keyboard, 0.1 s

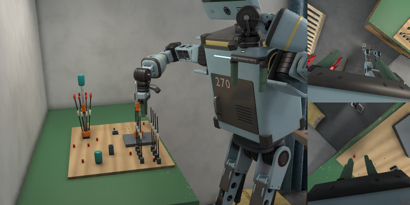R -71 542 1862, 0 100 1, -24 1 -97, 34. L 287 248 1132, 0 100 0, -50 0 86, 110. Base. Camera 625, -1 25 97, 100 4 0

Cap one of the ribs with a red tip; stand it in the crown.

R> a1 f7 w7
